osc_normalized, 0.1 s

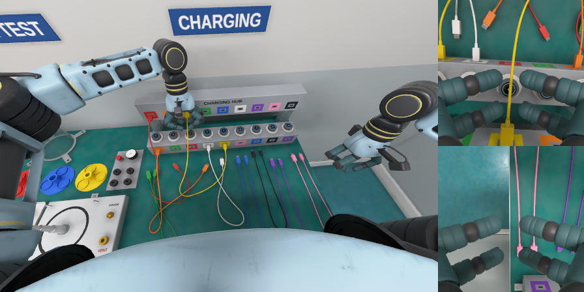R 269 -405 919, -20 0 -98, 0 100 0, 14, tips 19 -15 109, 19 15 109, -19 15 109, -19 -15 109. L 457 72 934, -23 -1 -97, -6 100 1, 14, tips 19 15 109, 19 -15 109, -19 -15 109, -19 15 109. Base. Head -6 57. Camera 122 -9 1331, 53 -5 -84, -10 -100 0

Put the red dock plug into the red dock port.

[0.000, 0.000, 0.000, 0.000, 0.000, 0.000, 0.75, 0.000, 0.000, 0.000, 0.000, 0.000, 0.000, 0.000, 0.000, 0.000, 0.000, 0.000, 0.000, -0.089, 0.013, -0.046, -0.005, 0.003, 0.100, 0.75, 0.000, 0.000, 0.000, 0.000, 0.000, 0.000, 0.000, 0.000, 0.000, 0.000, 0.000, 0.000, 0.000, 0.000, 0.000, 0.000, 0.000]
